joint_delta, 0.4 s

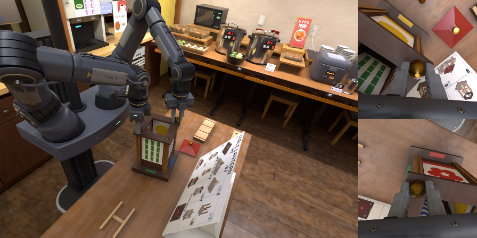R joints 3 37 49 108 -45 70 -140, 375 -33 253, 0 0 -100, -48 88 0, 23. L joints -24 32 -8 94 -17 61 159, 472 112 252, 0 0 -100, 72 69 0, 23. Torso joints 585. Base. Camera 733 -510 772, -30 74 -61, 89 45 11

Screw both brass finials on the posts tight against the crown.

R483493473501512487600494 L519503524502486498401494 B500500500
